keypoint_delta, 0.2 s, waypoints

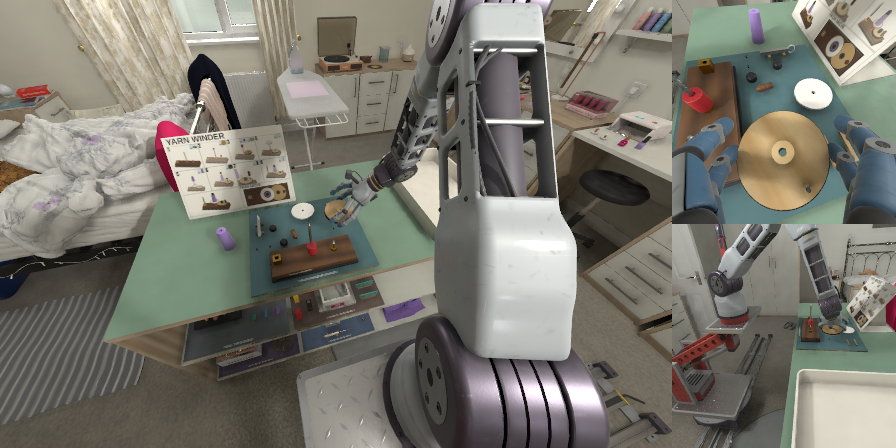R 4 533 566, -72 69 3, -1 -5 100, 112, tips 18 -64 146, 18 64 146, -18 58 148, -18 -61 148. Base. Head -16 47. Camera 1420, 0 74 68, 100 0 0

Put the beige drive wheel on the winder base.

R489484447489501514524508521t500500500i500500500m500484501r500516502 B500500500
